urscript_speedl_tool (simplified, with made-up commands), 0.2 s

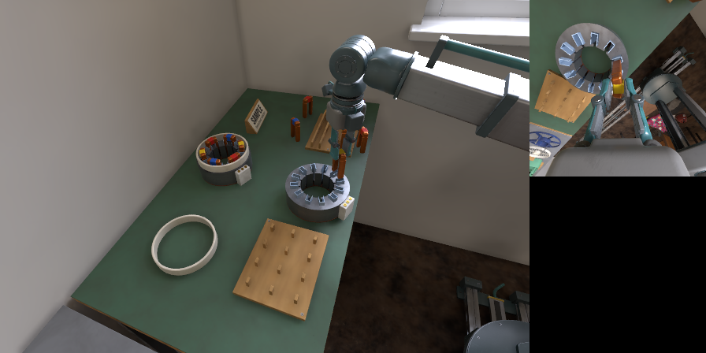R 146 467 542, 0 100 0, 95 0 31, 19. Base. Camera 620, -6 70 71, 100 9 0

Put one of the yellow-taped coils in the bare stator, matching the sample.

speedl(in_tool([-0.001, 0.001, 0.043, 0.00, 0.00, 0.00]), a=5)
rq_move(220)
set_base([0.000, 0.000, 0.00])
